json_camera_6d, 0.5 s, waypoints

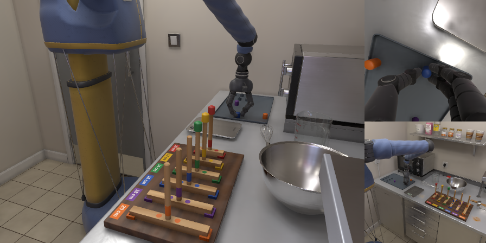R 281 -46 1351, 0 92 39, -100 -1 2, 14, tips 0 -19 177, 15 18 179, -15 17 179. Base. Camera 498, 0 -93 -38
{"arm": {"position": [0.281, -0.046, 1.351], "rotation": [-0.019, 0.386, -0.922, -1.000, -0.006, 0.018], "gripper": 0.014, "thumb": [0.000, -0.019, 0.177], "index": [0.015, 0.018, 0.179], "middle": [-0.015, 0.017, 0.179]}, "base": [0.000, 0.000, 0.000]}

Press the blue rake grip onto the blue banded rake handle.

{"arm": {"position": [0.281, -0.057, 1.346], "rotation": [-0.019, 0.386, -0.922, -1.000, -0.005, 0.018], "gripper": 0.000, "thumb": [0.000, 0.010, 0.162], "index": [0.015, -0.006, 0.168], "middle": [-0.015, -0.005, 0.169]}, "base": [0.000, 0.000, 0.000]}
